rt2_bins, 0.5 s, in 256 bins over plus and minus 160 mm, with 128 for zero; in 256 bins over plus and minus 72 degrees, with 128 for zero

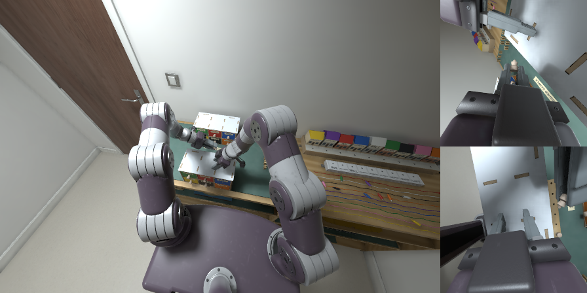R 392 120 176, -1 51 -86, 100 0 -1, 40. L 491 150 194, 14 -84 -53, -13 52 -85, 17. Base. Camera 11 16 869, 58 12 -81, 20 -98 0

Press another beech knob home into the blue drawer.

0 128 128 128 128 128 128 146 77 144 153 118 190 164 255 128 128 128
